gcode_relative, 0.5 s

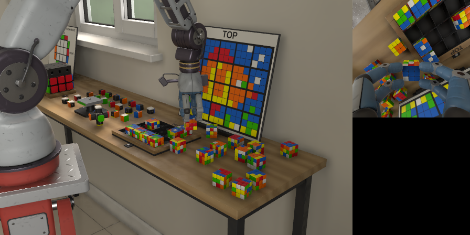R 492 -476 865, 0 -1 -100, 98 -22 0, 29, tips 18 -22 130, 18 22 130, -18 22 130, -18 -22 131. Base. Camera -568 -62 1286, 89 -31 -34, -34 -94 -2

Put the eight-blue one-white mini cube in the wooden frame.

G91 G1 X79.7 Y12.3 Z-6.8 A0.1 B0.2 C30.5 S13.9
M100 (ring) 0.0 0.0 -1.0
